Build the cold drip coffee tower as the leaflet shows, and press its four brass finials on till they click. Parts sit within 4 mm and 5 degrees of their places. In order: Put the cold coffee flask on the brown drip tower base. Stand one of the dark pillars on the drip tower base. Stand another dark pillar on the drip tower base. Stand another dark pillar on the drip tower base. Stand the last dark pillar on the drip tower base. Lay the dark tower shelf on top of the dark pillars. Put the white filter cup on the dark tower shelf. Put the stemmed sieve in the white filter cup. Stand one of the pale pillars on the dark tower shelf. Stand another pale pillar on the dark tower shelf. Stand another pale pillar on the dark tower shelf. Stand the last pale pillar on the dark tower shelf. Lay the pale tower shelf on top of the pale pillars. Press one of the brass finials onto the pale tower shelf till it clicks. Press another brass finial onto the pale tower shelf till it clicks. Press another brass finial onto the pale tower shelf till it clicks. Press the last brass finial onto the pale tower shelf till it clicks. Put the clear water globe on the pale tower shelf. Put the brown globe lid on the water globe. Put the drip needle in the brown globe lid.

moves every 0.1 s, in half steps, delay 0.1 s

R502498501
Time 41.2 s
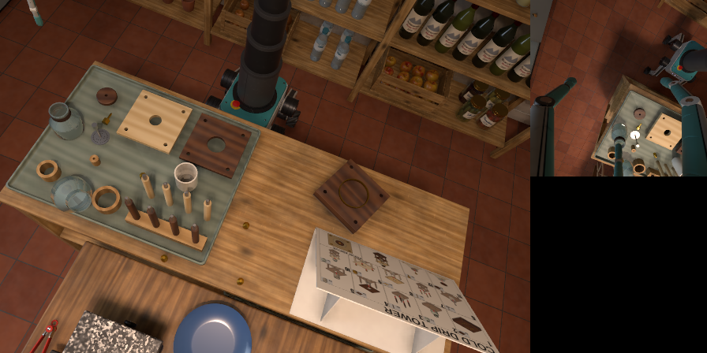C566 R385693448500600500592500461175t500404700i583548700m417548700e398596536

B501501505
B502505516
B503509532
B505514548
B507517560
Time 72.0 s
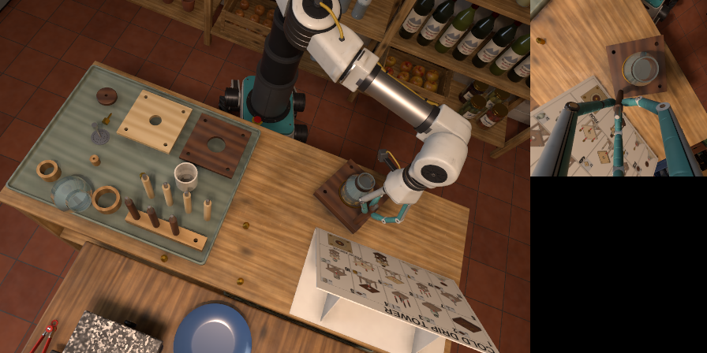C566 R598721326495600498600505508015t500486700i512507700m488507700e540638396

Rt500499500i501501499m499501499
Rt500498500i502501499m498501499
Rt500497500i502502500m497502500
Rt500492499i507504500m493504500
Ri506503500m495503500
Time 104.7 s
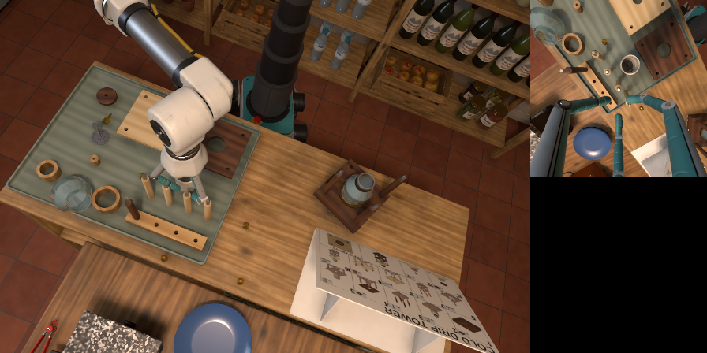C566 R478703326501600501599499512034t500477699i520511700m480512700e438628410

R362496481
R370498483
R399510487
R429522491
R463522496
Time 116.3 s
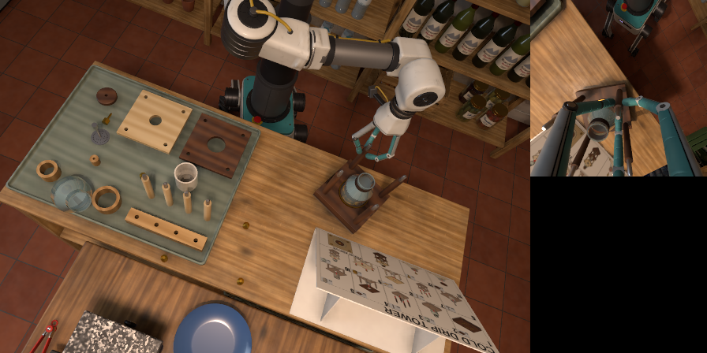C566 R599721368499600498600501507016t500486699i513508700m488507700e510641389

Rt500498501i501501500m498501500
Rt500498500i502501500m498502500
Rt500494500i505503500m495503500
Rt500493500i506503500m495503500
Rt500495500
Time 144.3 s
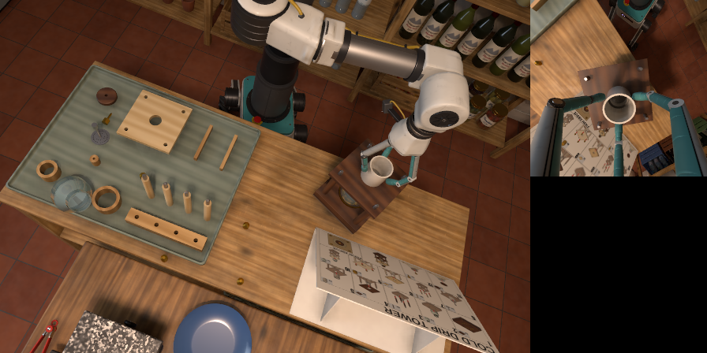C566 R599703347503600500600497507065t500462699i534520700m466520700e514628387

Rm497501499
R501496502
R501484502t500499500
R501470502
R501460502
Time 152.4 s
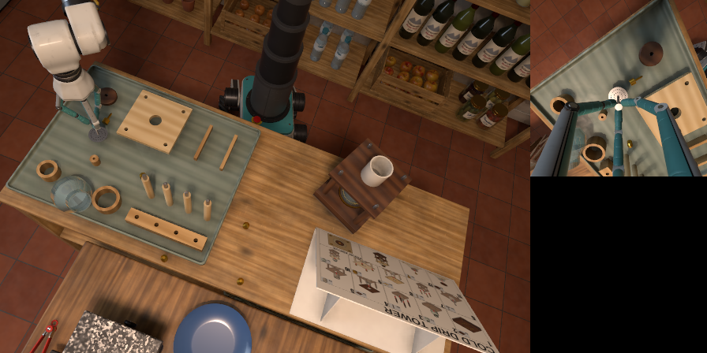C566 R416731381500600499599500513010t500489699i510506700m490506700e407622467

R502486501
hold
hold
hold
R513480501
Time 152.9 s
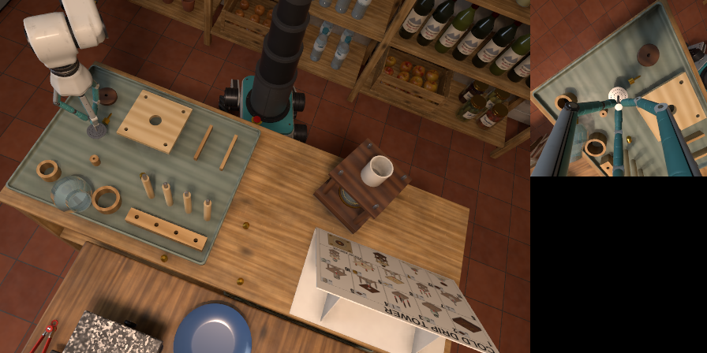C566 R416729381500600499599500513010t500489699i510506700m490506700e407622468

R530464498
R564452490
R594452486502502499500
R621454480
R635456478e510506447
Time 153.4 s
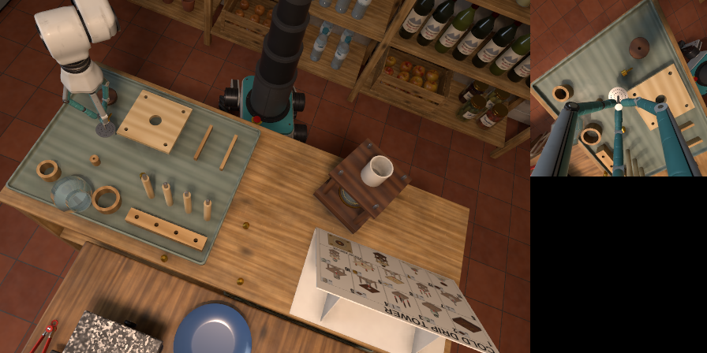C566 R428721379500600500599500513010t500489699i510506700m490506700e407622465

R643456476e514504440
R645456477e517504435
R645456477502502499500e521506427
R645456477e526506422
R643456476
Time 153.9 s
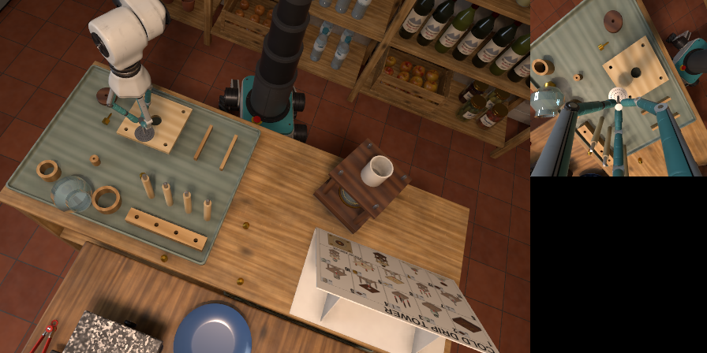C566 R453714374500600500599500512010t500489699i510506700m490506700e410623455

R643456478
R645456477
R645456477
R645456477501502498500e557496402
R645454477e564494403
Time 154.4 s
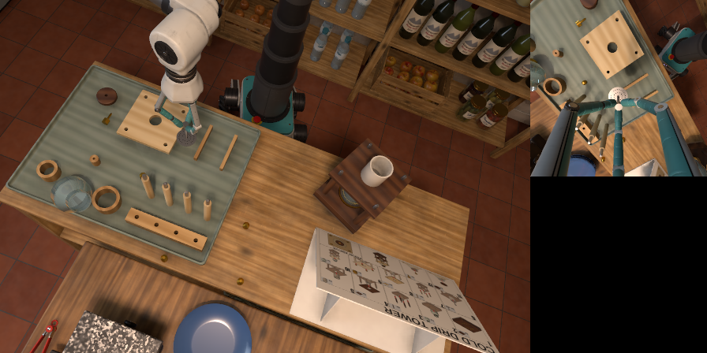C566 R484705368500600501599500511010t500489699i510506700m490506700e420625432

R643456478
R643456478500502500500
R643456478
R645456477
R645456477e596484414
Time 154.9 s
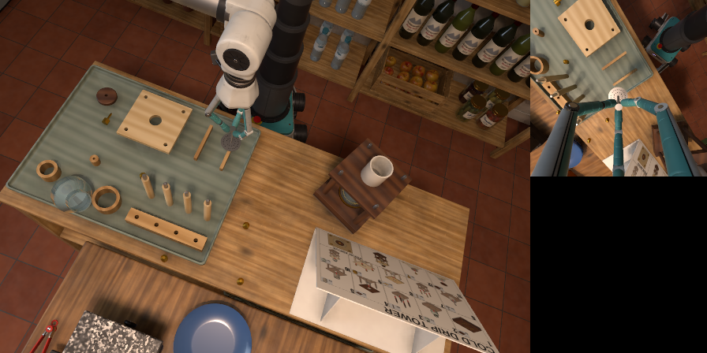C566 R510698363500600502599500510010t500489699i510506700m490506700e432624416

R645456477
R643456478500502500500
R645456477
R645456477
R645456477499502498500
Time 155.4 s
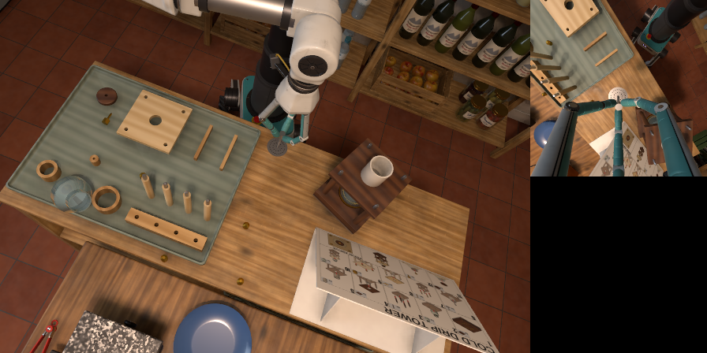C566 R538689358500600502600500509010t500489699i510506700m490506700e454621398

R644456480e624478452
R644456480e629474457
R643456478
R643458478500500500500
R645456477
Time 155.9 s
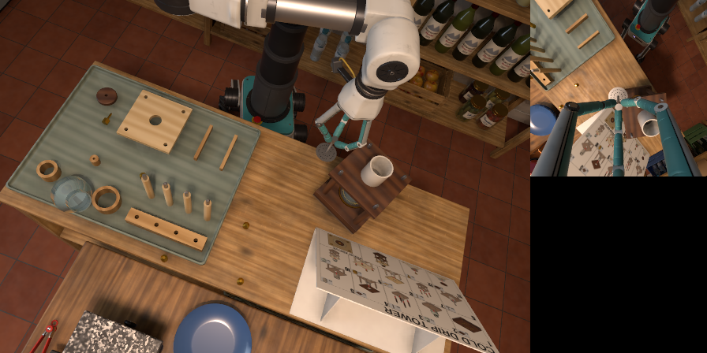C566 R569681352501600503600499509010t500489699i510506700m490506700e485615387

R643456478499502498500
R640468481499502498500e641476499
R628486482
R596514487
R560534491
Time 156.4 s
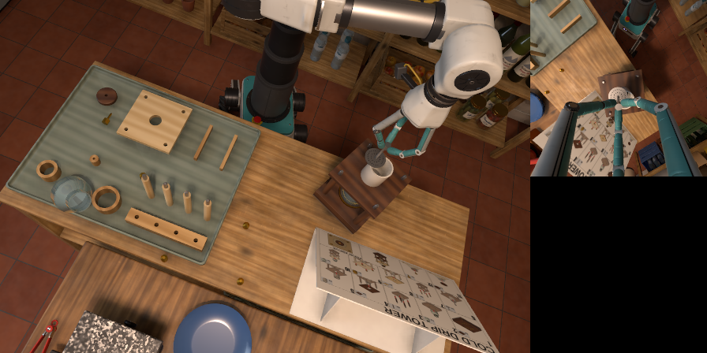C566 R596676348501600503600499508010t500489699i510506700m490506700e513612386

R528534496
R510522499
hold
hold
hold
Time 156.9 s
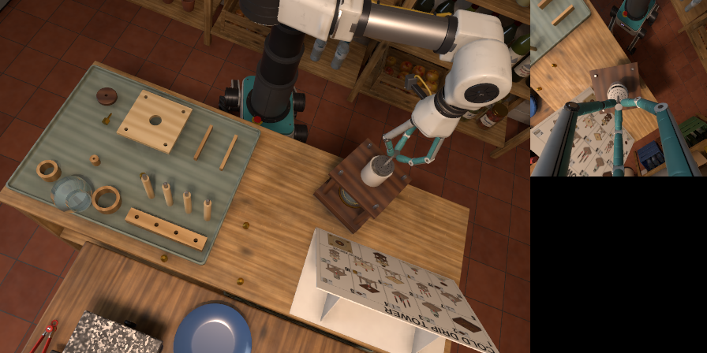C566 R599680347501600503600499508010t500489699i510506700m490506700e516614386

R501498504
R501500504
R499504504
R499508504
R501510504
R501510504
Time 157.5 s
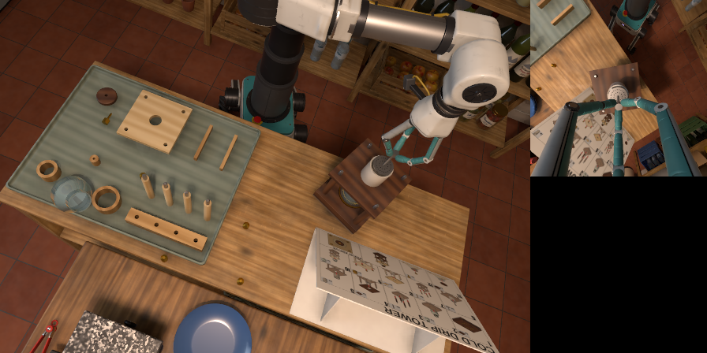C566 R599681347501600503600498508010t500489699i510506700m490506700e515615386

R503510503
R503514503
R503522503
R501528504
R501532502
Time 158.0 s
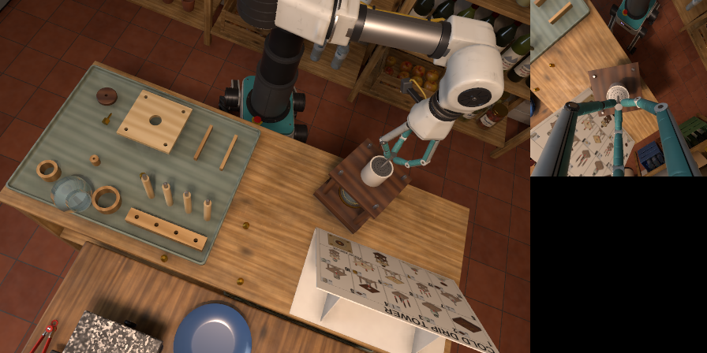C566 R599685347501600503600498508010t500489699i510506700m490506700e515616386

R501534502
R501536502
R503536503
R503536503
R503532503
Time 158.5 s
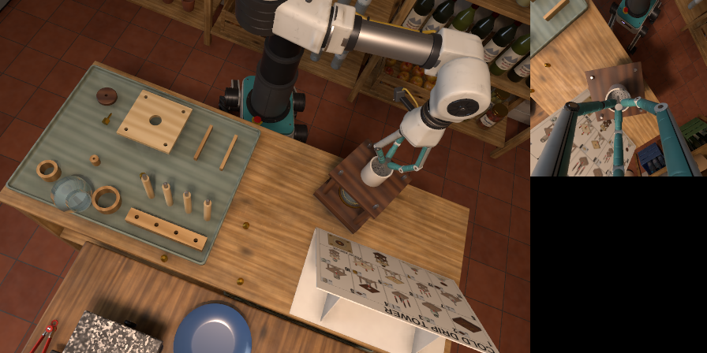C566 R599693347501600503600498508010t500489699i510506700m490506700e515621386

R501528502
R501520502
hold
hold
hold
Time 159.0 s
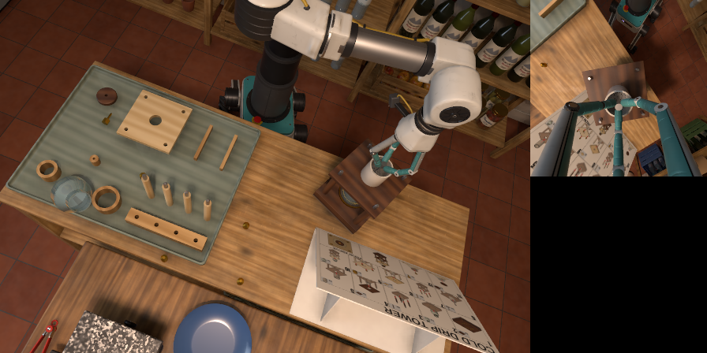C566 R599697347501600503600498508010t500489699i510506700m490506699e515624386

hold
hold
R503500503
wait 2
Rt500500501i500500499m501500500
Rt500501500i500500501m500500501
R501498504t500499500i501500500m499500500
Rt500499499i501501500m499501499
Rt500498499i502501499m498501499
Rt500497500i502502500
Rt500493500i507504500m495503500
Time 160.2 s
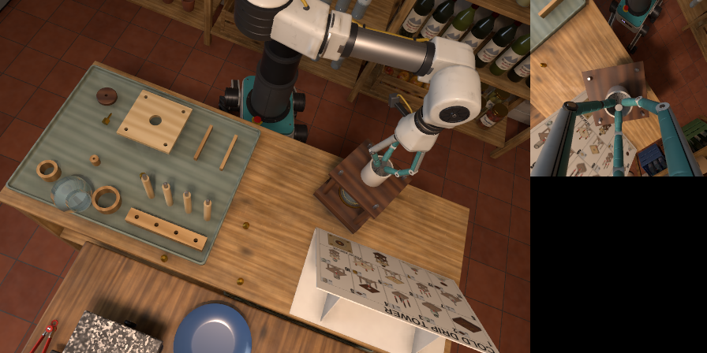C566 R599697347501600503600498508015t500487699i512507700m487507699e515624386

Ri506503500
Rt500496500i504502500
R502494501t500498500m498502500
R501476502t500496500i503502499m497502500
R496458501m497502500e496476499
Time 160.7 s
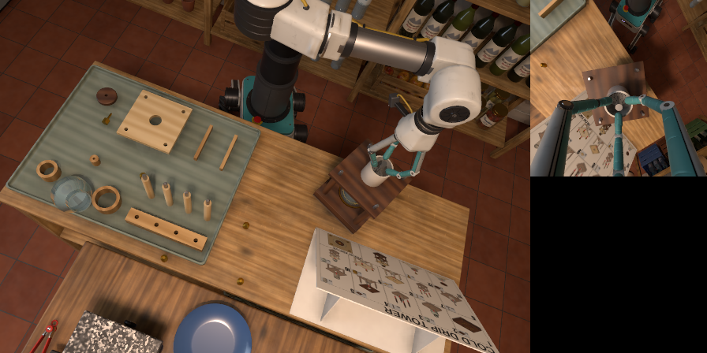C566 R598697347501600503600498508029t500479699i518510700m482510699e515624386

R467456495500498500500i502501500e470474496
R432468486500496500500e438480493
R394492478500494500500e405498494
R370510475500492500500e387510497
R359520472500492500500e378514504
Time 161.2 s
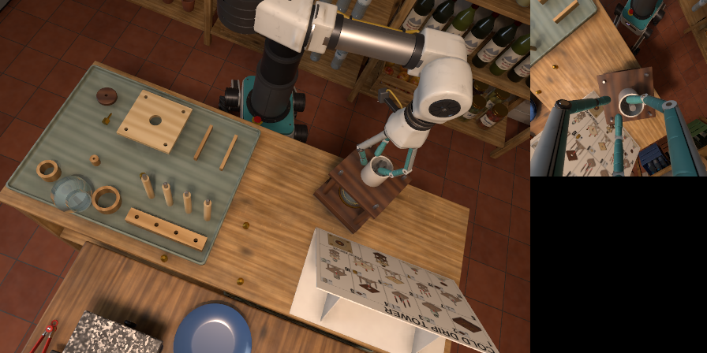C566 R585691344502600502599498510035t500476699i521512700m479512699e502620385

R357526472499490502500e384512508
R357530472499490502500
R357530472499490502500
R357530472501492502500
R357528472500492500500
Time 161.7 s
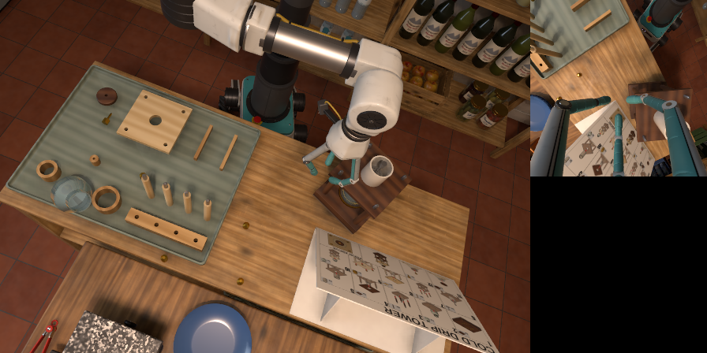C566 R556697338501600502599499517035t500476699i521512700m479512699e478623388

R357528472498492501500e404510529
R357528472498490501500
R355530473499490502500
R357530472499490502500
R355530473499490502500
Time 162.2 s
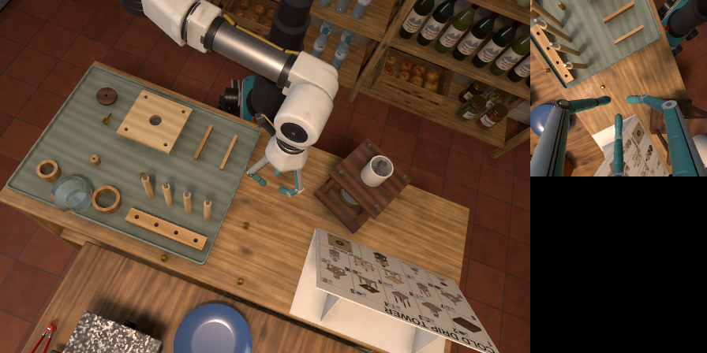C566 R527704332501600501597499523035t500476699i521512700m479512699e460626395

R357528472498492501500e430510539
R359528474498492501500e439506534
R370528475498492501500e449504531
R397534482
R430538487499496502500
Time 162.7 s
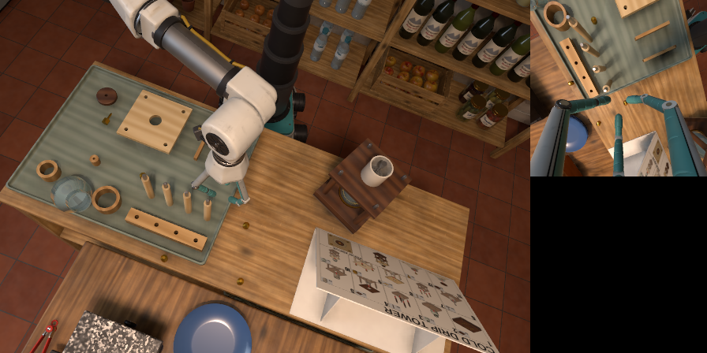C566 R500710327501600501596499528035t500476699i521512700m479512699e448627403

R463530494
hold
hold
hold
hold
hold
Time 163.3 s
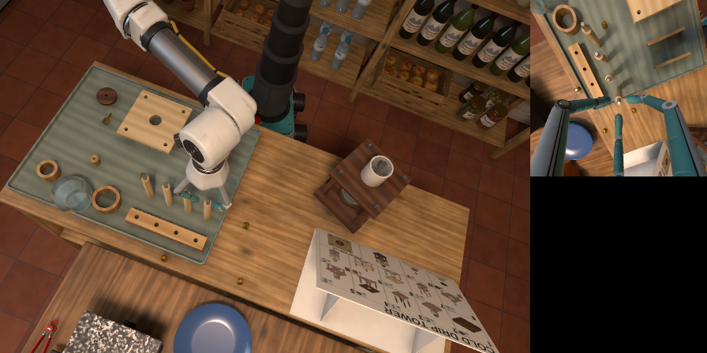C566 R494714326500600500596500529035t500476699i521512700m479512699e447629404

hold
hold
hold
R504496501
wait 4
R501512504
R501528504
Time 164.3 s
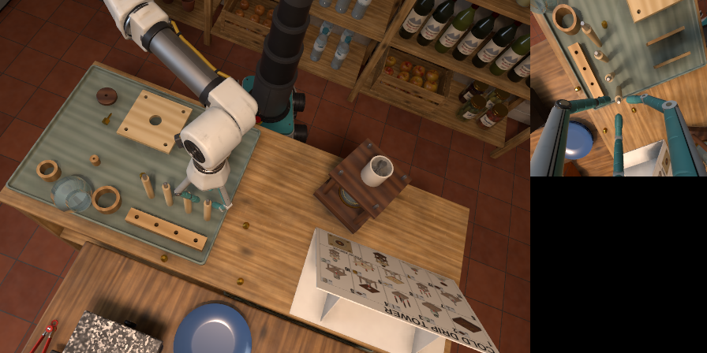C566 R495714326500600500596500529035t500476699i521512700m479512699e447629403

R501548504
R502558501
R502558501
R502552501
R502532501
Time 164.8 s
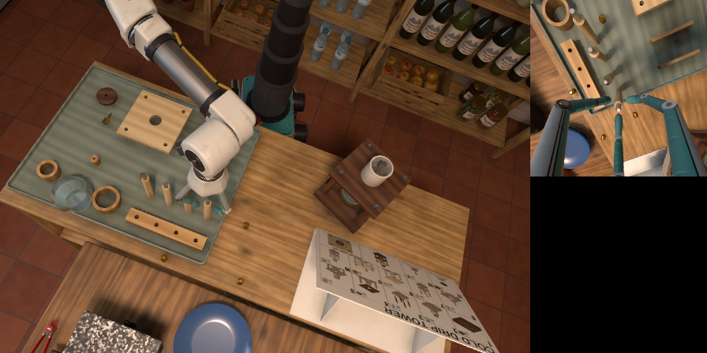C566 R495725326500600500596500529035t500476699i521512700m479512699e448634403

hold
hold
hold
hold
Rt500510501i491495500m509495500
hold
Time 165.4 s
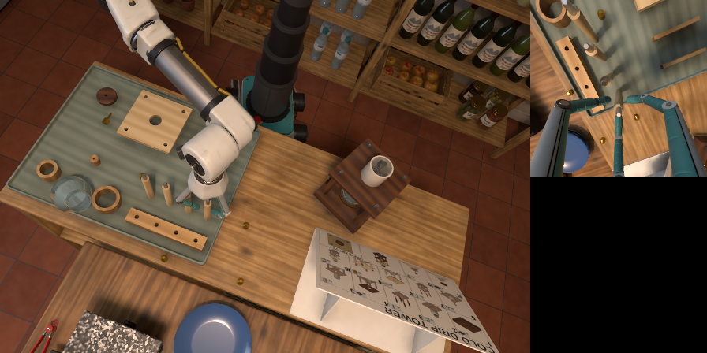C566 R495727326500600500596500529035t500476699i521512700m479512699e449635403

Rt500508500
hold
Rt500503499i497498500m503498500
Rt500503499i496497499m504497499
Rt500504499i495497499m506496499
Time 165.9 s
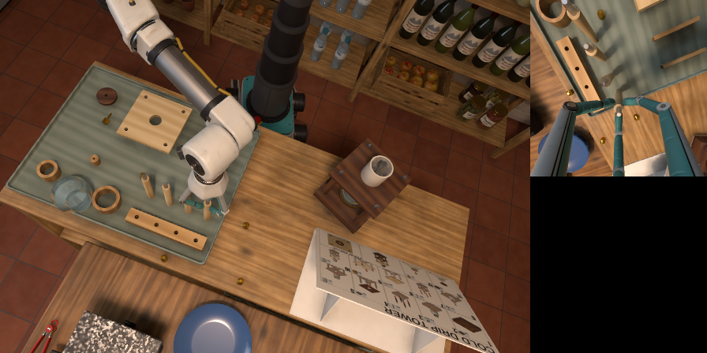C566 R495727326500600500596500529016t500486700i513507700m487507700e449635403

Rt500505498i494496498m507496498
Rt500506498i493496497
Rm508496496
hold
hold
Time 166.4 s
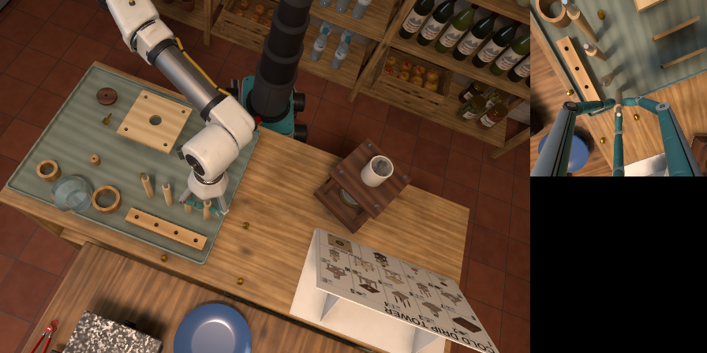C566 R495727326500600500596500529015t500487699i512507700m488507700e449635403

hold
R503486503
R503474503
R501462502
R501458502
R501456502
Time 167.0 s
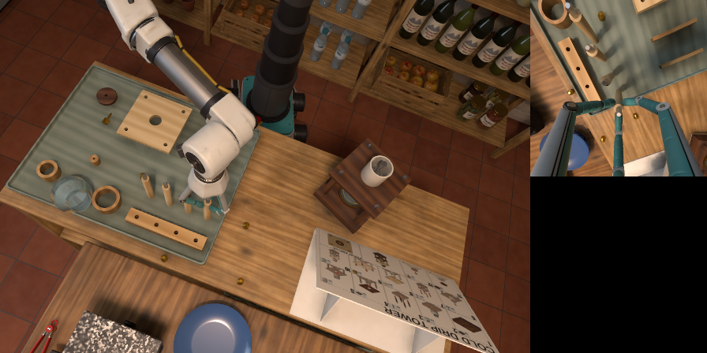C566 R495724326500600500596500529015t500487699i512507700m488507699e448634403

R501454502e496478499
R502452501e496474499
R502450501
R501462504
hold
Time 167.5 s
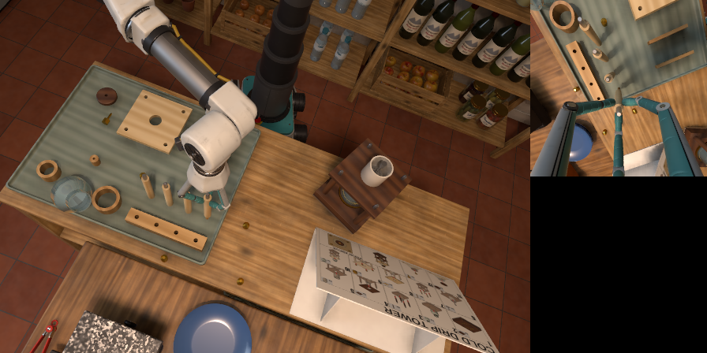C566 R495715326500600500596500529015t500487699i512507700m488507699e447629403

hold
hold
hold
R523490502
R547482503500502500500
R578470503500504500500
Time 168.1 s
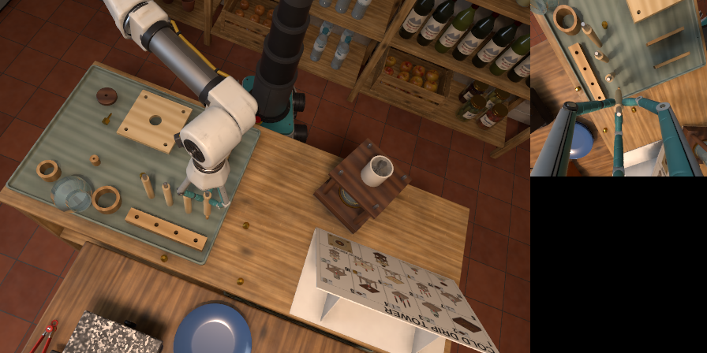C566 R496713326500600500596500529015t500487699i512507700m488507699e448629403

R601462503500506500500
R621456503500506500500
R632452504500508500500e573480458
R637448505502508499500
R638448504502508499500
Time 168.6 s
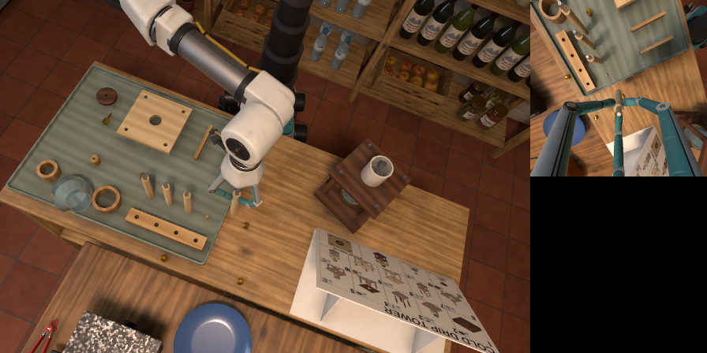C566 R514707326500600500597500526015t500487699i512507700m488507699e457627397

R638448504502508499500
R638448504500508500500
R638448504500510500500
R638448504500510500500e612474470
R638448504500508500500
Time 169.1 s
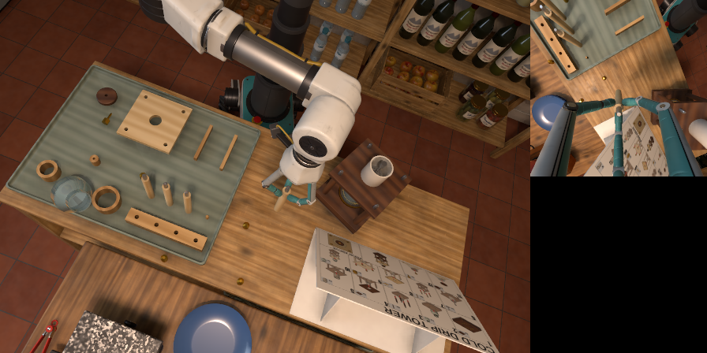C566 R544696326500600501598500520015t500487699i512507700m488507699e480622388

R638448504500508500500
R638450504500508500500
R638448504500508500500
R638448504500508500500
R638450504500508500500
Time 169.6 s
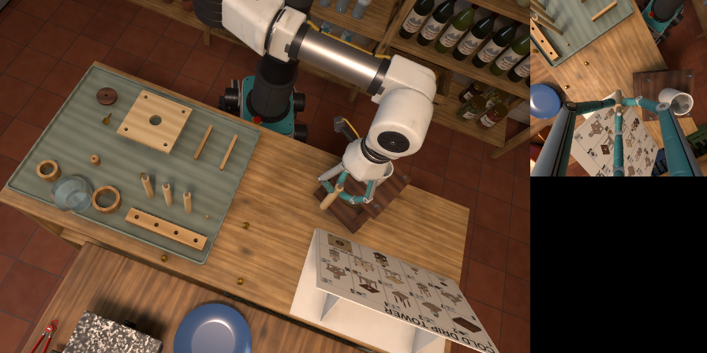C566 R568687325500600502599500514015t500487699i512507700m488507699e500618385

R635452505500508500500
R626456506500508500500e662466535
R602476506498506501500e640478539
R572498504498504501500e607490534
R540508503e564506521
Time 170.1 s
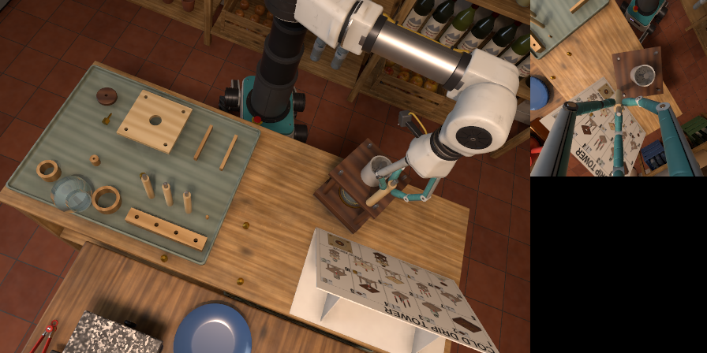C566 R596679326499600503600500509015t500487699i512507700m488507699e534612391

R517504501498502501500
hold
hold
hold
hold
